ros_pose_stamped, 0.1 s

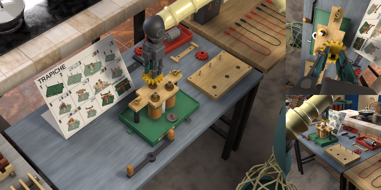R 715 174 231, 0 1 -100, 99 -15 0, 30. Base. Camera 43 1128 1407, 40 -52 -75, -80 -61 0
pose: {position: {x: 0.7146, y: 0.1736, z: 0.2307}, orientation: {x: -0.757, y: -0.654, z: -0.002, w: 0.002}}
gripper: {position: 0.0297}
base: {forward: 0.0000, left: 0.0000, turn_left: 0.000}

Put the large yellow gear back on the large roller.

pose: {position: {x: 0.7150, y: 0.1733, z: 0.2269}, orientation: {x: -0.757, y: -0.653, z: -0.003, w: 0.002}}
gripper: {position: 0.0001}
base: {forward: 0.0001, left: 0.0000, turn_left: 0.000}
